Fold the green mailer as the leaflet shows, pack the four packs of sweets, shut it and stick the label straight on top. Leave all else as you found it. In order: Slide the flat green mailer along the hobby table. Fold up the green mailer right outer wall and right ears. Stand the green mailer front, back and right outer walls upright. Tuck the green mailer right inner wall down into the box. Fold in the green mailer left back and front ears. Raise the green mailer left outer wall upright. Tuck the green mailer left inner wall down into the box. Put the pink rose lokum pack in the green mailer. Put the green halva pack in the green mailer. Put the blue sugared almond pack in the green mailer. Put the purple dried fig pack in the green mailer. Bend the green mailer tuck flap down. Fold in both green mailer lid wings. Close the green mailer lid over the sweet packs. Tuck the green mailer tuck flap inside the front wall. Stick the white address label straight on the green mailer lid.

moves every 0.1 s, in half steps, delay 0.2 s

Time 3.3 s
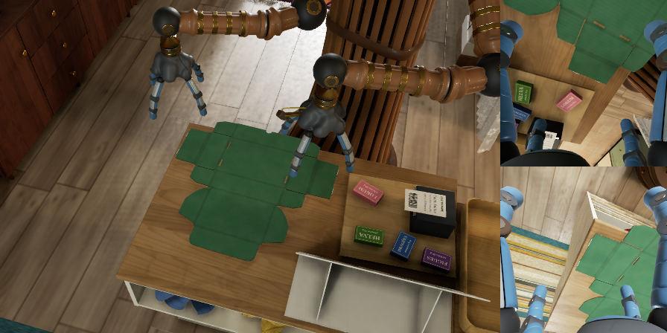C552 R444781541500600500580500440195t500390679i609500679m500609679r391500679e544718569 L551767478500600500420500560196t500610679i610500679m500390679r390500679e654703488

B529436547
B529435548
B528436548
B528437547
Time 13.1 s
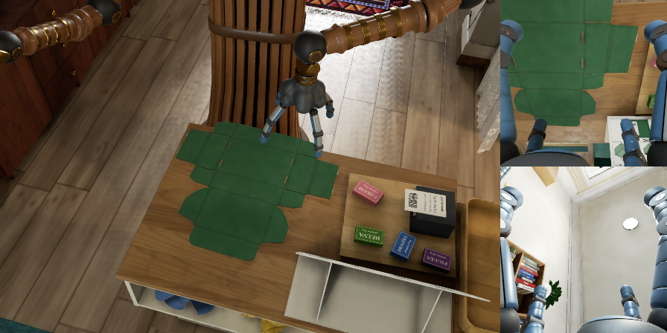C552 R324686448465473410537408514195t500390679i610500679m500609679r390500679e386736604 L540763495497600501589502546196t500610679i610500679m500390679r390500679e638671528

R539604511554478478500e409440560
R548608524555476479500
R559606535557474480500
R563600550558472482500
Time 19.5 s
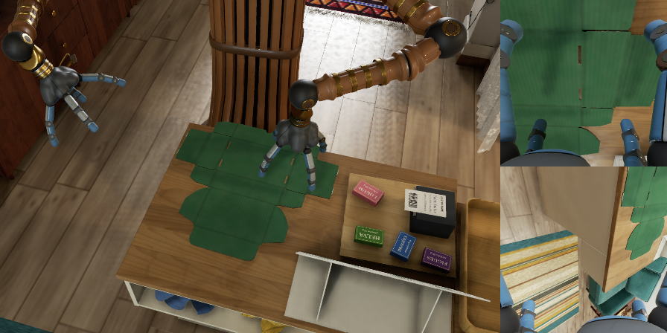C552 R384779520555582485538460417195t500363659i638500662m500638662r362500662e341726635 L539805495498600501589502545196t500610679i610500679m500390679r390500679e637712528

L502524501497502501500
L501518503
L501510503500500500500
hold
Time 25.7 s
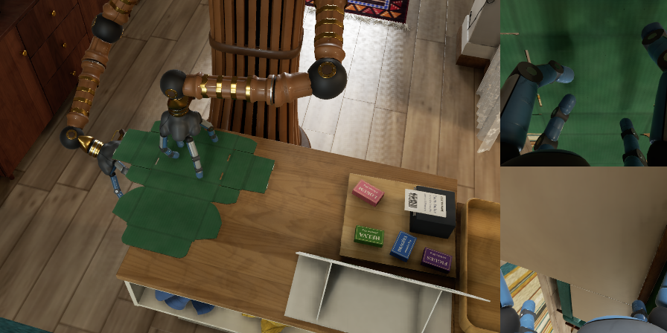C552 R417849517589539475508435424195t500363659i638500662m500638662r362500662e380774625 L453807509500600500587500548102t500595681i529500676m500473676r400500682e556725503

R517478501 L504518502t500495499i504500505r500500497
R522468501500502500500 L504518502t500486500r508500499
R519462502 L501518503t500483500i499500500r510500499
R514460502 L504520502t500487500r511500500
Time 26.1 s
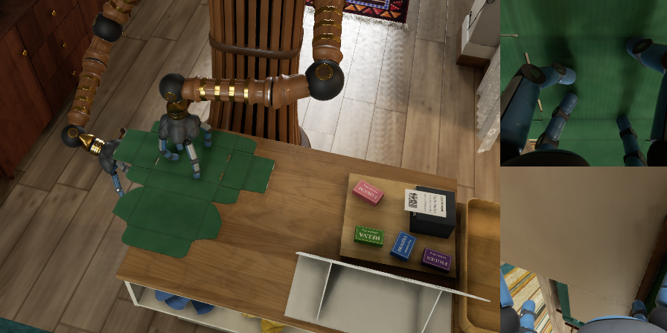C552 R420845517588539475507435424195t500363659i638500662m500638662r362500662e380775628 L452811509500600500588500548089t500581679i528500679m500473678r405500679e556727504

R506460501e489492510 L504520502t500488500r513500500
R505460498e485490509 Lt500488500r513500501
R511456496i503502498m503503498e490492508 Lt500488500r514500501e497502501
R520456496i506504496m504506496e495496506 Lt500488500r514500501
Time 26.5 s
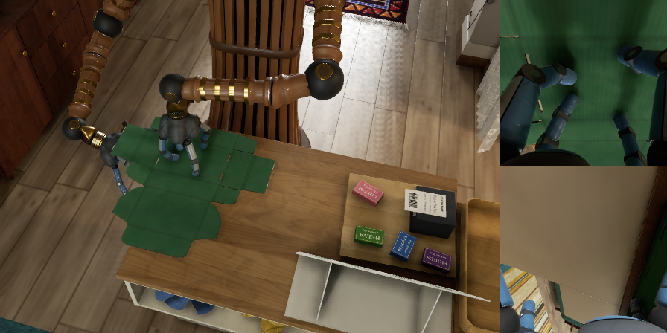C552 R421837518588540474507436424195t500363659i634496665m496633665r362500662e378773632 L452811509500600500588500548077t500569679i527501678m499473678r414500678e555727504

R529460493i509505494m505509494e498498504 Lt500488500
R535474490i506505495m506508494 Lt500487500r513500500
R538488489i503504497m506505496 Lt500487499r512500500
R537500490m505503497 Lt500487499r512500500
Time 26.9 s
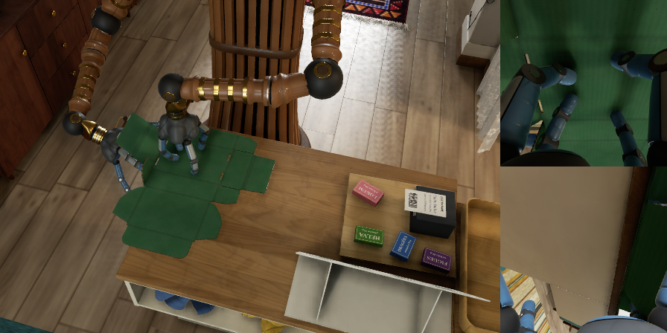C552 R426830516589539475506435424195t500363659i640499660m498640661r362500662e378773633 L452811509501600500588499548068t500560679i528500678m499472678r423500679e555726504

R536508492m504502498 Lt500487499r512500500
R534514493i502502498m503501498 Lt500488500
R531518494i502501498 Lt500488500r512500500
R524516495m501501498 Lt500487500r512500501
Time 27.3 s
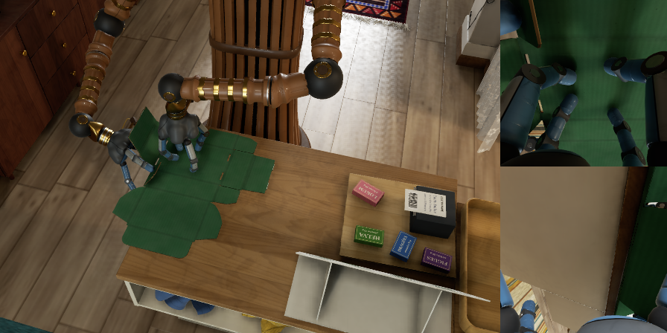C552 R431831514589537474505435424195t500363659i639501661m502640660r362500662e381775632 L452811509501600500588499548058t500550679i527500678m499472678r434500679e555726504

R516510498i501500498m501502498 Lt500485499r512500500
R504504502m501502498 Lt500484498r512500500
R493496506 Lt500485499r513500500
R478492510m500502498e482488507 Lt500494500
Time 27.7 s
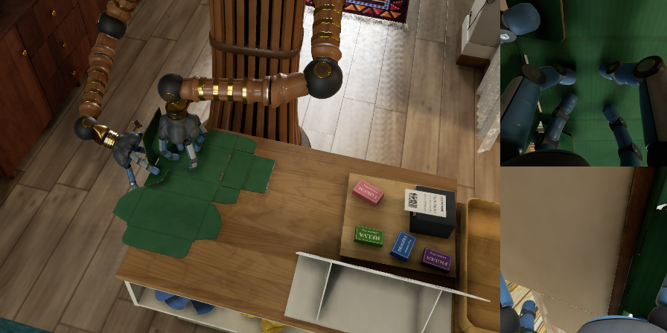C552 R434832514589537474505435424195t500363659i637501662m501638661r362500662e382776631 L453811509502600500587498548045t500537679i528501678m500473678r442501679e554725504

R466490513i504500497e477484507 Lt500495500r513499500
R459492514e482486507 Lr514499499
R454498514i505499496e485488504 Lr514500499
R464502512i503499498e490492502 Lr514500499
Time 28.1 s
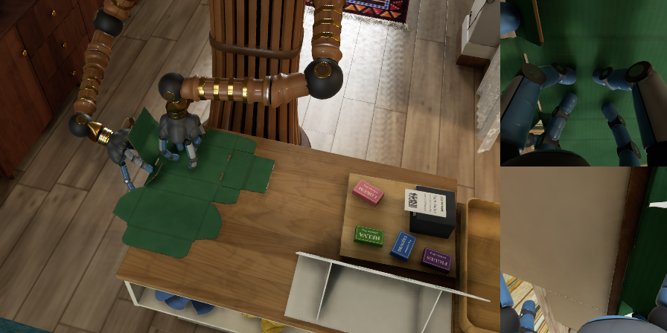C552 R427831516589539475506435424195t500363659i637501662m500638662r362500662e378773633 L453810509502600499587499549038t500530679i528501678m500473679r448500680e555725504

R482500505i502499499 Lr513500500
Ri501500499 Lr512500500
Rm499502499 Lt500498500i499500500m500501500
Lt500489495i486500494m500514494r513500494
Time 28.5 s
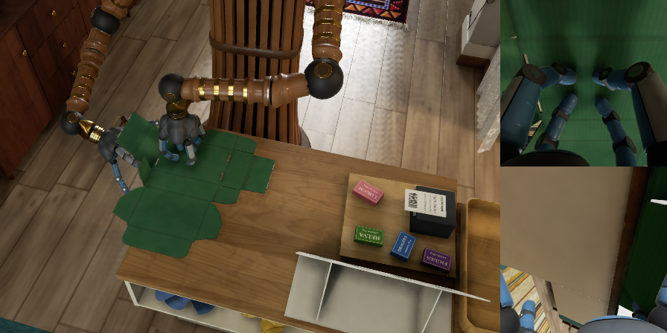C552 R422831517589539475507435424195t500363659i638500661m501637662r362500662e377772633 L453810509501600500588499548038t500530679i528500679m500472678r463500679e555726504

R502514501 Lt500482491i476500487m500524487r521500488
R501538503m500499500 Li479500489m500520489r517500490
R501554503 L500512500498500504500t500493498i492500496m500508496r507500497
R502554501 Lt500515508i518499509m501482509r489500509
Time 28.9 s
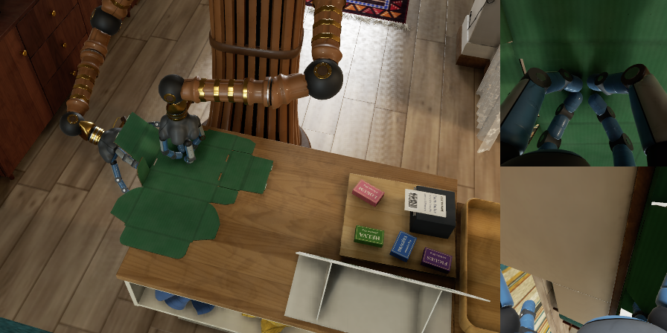C552 R421835517589539475507435424195t500363659i637500662m500639661r362500662e378774632 L452812510501600501588499548004t500514671i510501670m499490670r483500669e555727504

R502534501e504502482 Lt500518510r489500509
Lt500521510m501485507r491500507
R502494501500500500500 L504502502500500500500t500519509i512499506m500488506r492500506
R502492501 Lt500519508i511499505m500489505r492499505
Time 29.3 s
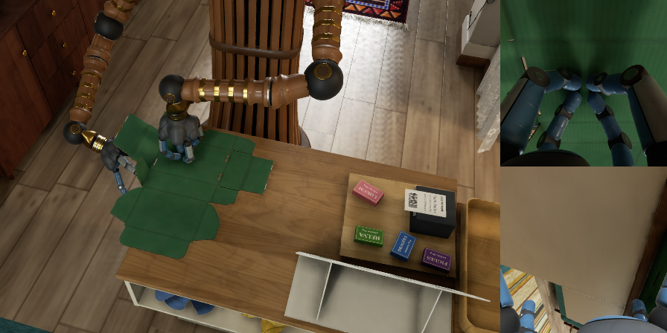C552 R421843517589539475507435424195t500363659i637500662m500636663r362500662e380775629 L452811509500600500588500548022t500520675i521500676m500479676r478500676e555726504

Lt500516506i508500503m500491503r493499503
Li507500502
Lm500494502r494500502
R503502497 L505514504
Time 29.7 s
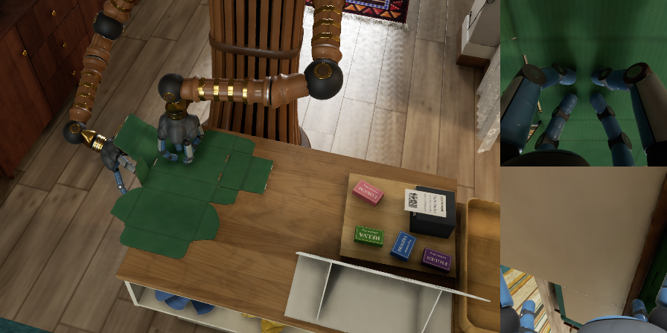C552 R421842517589538475507435424195t500363659i637500662m500636663r362500662e380775629 L452810509500600500588500548039t500529679i529500679m500471679r472500679e555726504

R513510486499500502500 L506518505t500510504m500496502
R522512475 L510522507i503500502m500497502
R528508471 Li502500502
R526502470 L508524506t500510504r496501501
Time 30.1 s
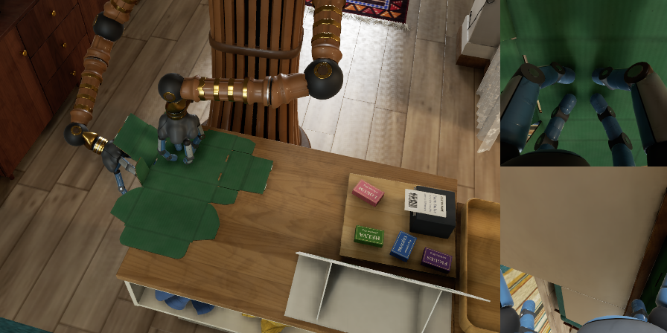C552 R424844514589539475507435425195t500363659i637500662m500636663r362500662e381775626 L452810509500600500588500548040t500529679i530500679m500470679r472499679e555726504

R525496469 Lt500509504m501498501r497501501
R521492472497502503500 Li501500501m501499501
R511484476487502505500 Li501501501
R500476480480502506500 Lm501500501r498501501
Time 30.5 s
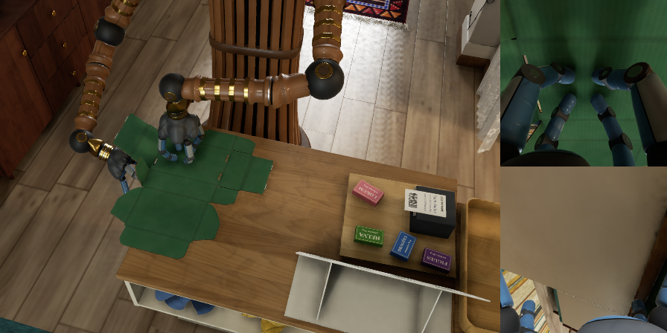C552 R429844508588539474507434425195t500363659i637500662m500636663r362500662e382776621 L452810509500600500588500548040t500529679i530499679m500470680r471500679e556726504

R497472483477500507500 Lt500508504i500501501
R498470486474500508500m502505497 Lm501501501r499501501
R500468491473500507500m504509494 Lt500507503m501501500
R503468499473500507500m505513492 Li500501500
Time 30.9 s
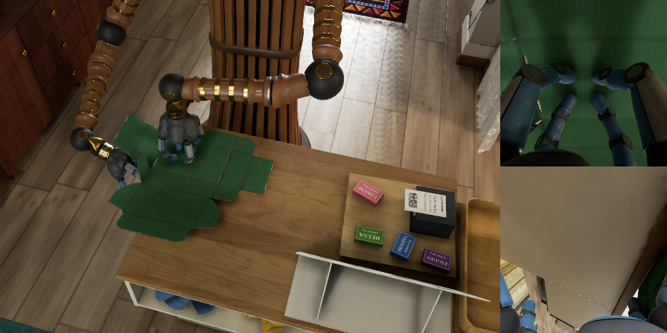C552 R428839504586539468510424436195t500363659i637500662m496629667r362500662e384777623 L452810509500600500588500548040t500529680i529500680m500470680r471500679e555726504

R507470514474500508500m506514490e511508538 Lt500506502i499501500m501501500
R510476526480500506500m506514490 Lr500501500
R510484526485498504500m507512491 Lt500505502m501501500
R512492518i502500499m507509493 Lt500503502i498499500m499501500r499500500
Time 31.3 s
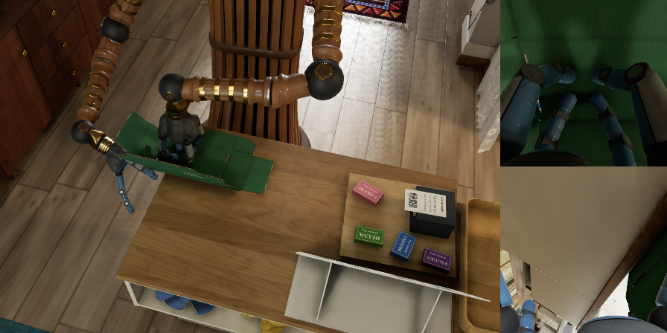C552 R428834505585537462513416447195t500363659i636500662m495638662r362500662e386779631 L452810510500600501588499548039t500531680i530502680m501472679r472501679e555726504

R507504508502498501500m508506495 L506524496497498501500
R505512502510498498500i503500499m508503497 Lt500501501i498497499
R506520505516498498500m508501498 Lm497499500
R507524510521498496500i502503499m505500499 Lt500500501
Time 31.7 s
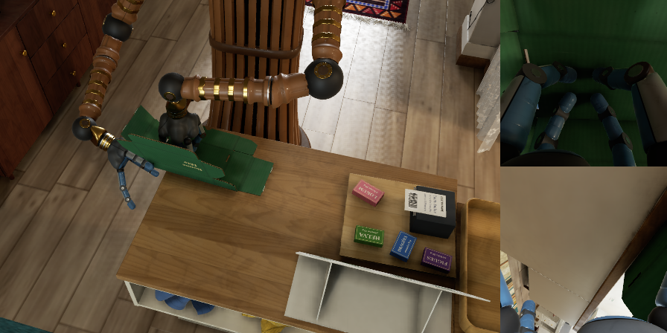C552 R429835507586536464511418444195t500363659i638498662m501644658r362500662e386779631 L452810511501600501588499548038t500531680i528502679m502473679r472501679e555726504

R508524517522500495500i500503499m504500498 Lr499499501
R511524525521500496500m502501498 Lt500500501m497499501
R514520537521500496500i500502499m501502497e492496507 Lt500499501
R514516546520500496500e494496519
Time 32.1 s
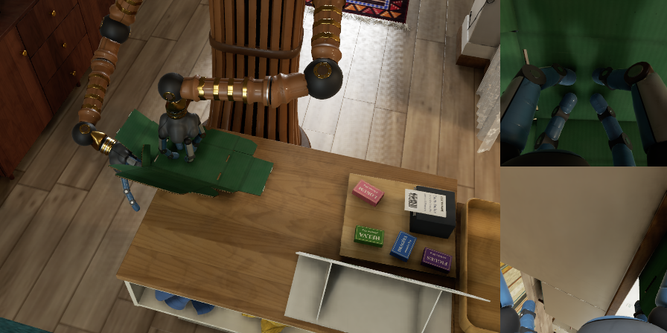C552 R430840510587538470508428431195t500363659i638500662m504637662r362500662e385778628 L452811511501600501587498548038t500530679i527500678m501473678r472500679e555726504

R514508552517498497500i501500500m500505496e497500531 L504522495t500498501m497498501r499500501
R515500550514498498500i501499500m497505497e498500534
R513488539518498495500m497503498e492494523
R509478528522498495500i502500498m496501499e484488506 Lt500498500m498498501
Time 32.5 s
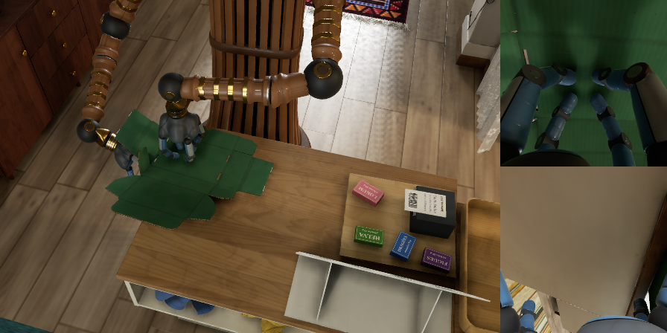C552 R433842521589539475506438422195t500363659i637500663m504637662r362500662e384778635 L453810511502600501587498549037t500529680i527499678m500473679r472499679e555726504

R509476519525498494500e481486498 Lr499501501
R508472512526500492500i508503494m498501500e480486491
R505468502526500492500i512505491
R502470490526500492500i514505490 Lt500497499r499502500
